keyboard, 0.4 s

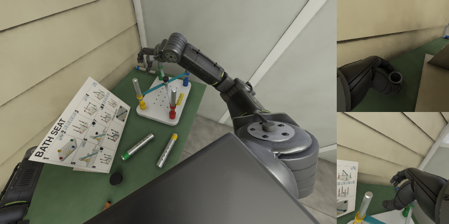R -116 311 476, -46 89 8, -51 -33 79, 49, tips 12 9 104, 20 70 106, 5 69 106, -8 34 55, -18 33 50. L -542 626 271, 48 74 47, 71 -1 -70, 30, tips 13 -16 105, 20 -59 105, 6 -60 105, -9 -34 55, -18 -33 50. Base. Camera 651, 0 82 57, 100 0 0

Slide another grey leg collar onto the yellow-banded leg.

L> r6 x17 thumb 1 -10 -3 index -1 8 -1 middle -1 6 -1 ring 0 0 -3 little 0 1 -3
